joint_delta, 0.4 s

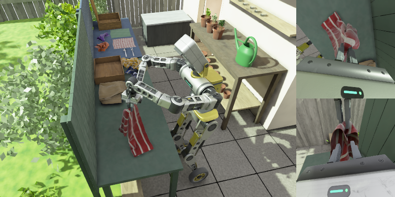R joints 85 47 -100 104 67 11 0, 533 -17 1093, 48 87 -4, 85 -46 28, 31. L joints 105 8 -84 55 91 -100 94, 562 48 1141, 14 1 -99, 72 -69 9, 11. Torso joints 436. Base. Camera 778 1028 2112, -25 -71 -66, -94 35 -3

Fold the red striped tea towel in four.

R476455530462511483482500 L500500500500500500500494 B500500500
